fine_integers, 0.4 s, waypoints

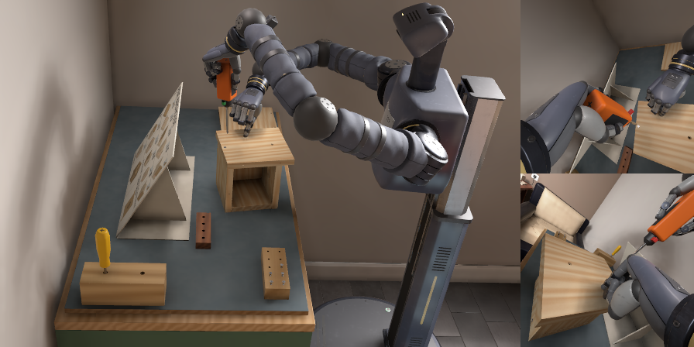R 502 -56 191, 13 46 -88, 22 85 48, 0, tips 21 44 80, 17 50 125, 6 44 74, -10 40 66, -22 38 60. L 568 21 380, -5 -1 -100, -80 60 3, 35, tips 24 -18 124, 23 -70 126, 6 -67 125, -10 -43 56, -22 -42 51. Base. Camera 443 1512 1093, 0 -83 -55, -100 -5 8
50247,-5570,19139,3826,29489,7544,0,2102,4430,8008,1675,5033,12521,599,4399,7444,-994,4044,6592,-2179,3846,5986,56754,2090,37977,13808,-27635,-195,3496,2433,-1847,12414,2345,-7035,12556,580,-6652,12509,-981,-4308,5607,-2169,-4164,5080,0,0,0

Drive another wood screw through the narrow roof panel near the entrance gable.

50514,-5419,17945,3895,29604,7352,0,2117,4415,8079,1465,5482,12535,596,4367,7522,-994,4055,6587,-2114,3827,6074,56172,3561,37477,13884,-27612,-233,2012,2622,-5349,11317,2186,-5263,12054,547,-5048,11823,-992,-4331,5598,-2132,-4164,5075,8,1,-4
